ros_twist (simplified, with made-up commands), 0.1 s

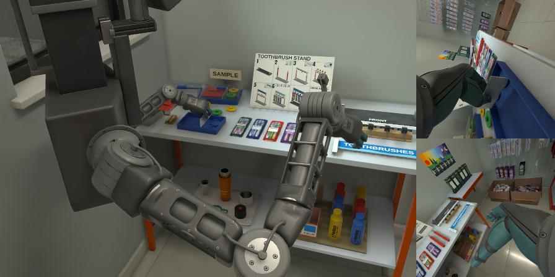R 607 -185 342, 18 74 -65, 86 -44 -27, 96, tips 15 -12 123, 21 106 124, 4 106 125, -13 107 122. L 492 587 57, 51 40 -76, -72 69 -12, 0, tips 15 -38 124, 24 -51 126, 8 -52 126, -10 -43 56. Base. Camera 7 -939 871, 26 82 -51, 94 -34 -6

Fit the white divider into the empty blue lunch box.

right_twist: {linear: {x: 0.000, y: 0.000, z: 0.000}, angular: {x: 0.00, y: 0.00, z: 0.00}}
right_gripper: {position: 0.096}
right_thumb: {thumb_x: 0.000, thumb_y: 0.000, thumb_z: 0.000}
right_index: {index_x: 0.000, index_y: 0.000, index_z: 0.000}
right_middle: {middle_x: 0.000, middle_y: 0.000, middle_z: 0.000}
right_ring: {ring_x: 0.000, ring_y: 0.000, ring_z: 0.000}
left_twist: {linear: {x: 0.000, y: 0.000, z: 0.000}, angular: {x: 0.00, y: 0.00, z: 0.00}}
left_gripper: {position: 0.000}
left_thumb: {thumb_x: 0.000, thumb_y: 0.000, thumb_z: 0.000}
left_index: {index_x: 0.000, index_y: 0.000, index_z: 0.000}
left_middle: {middle_x: 0.000, middle_y: 0.000, middle_z: 0.000}
left_ring: {ring_x: 0.000, ring_y: 0.000, ring_z: 0.000}
cmd_vel: {linear: {x: 0.000, y: 0.000}, angular: {z: 0.00}}
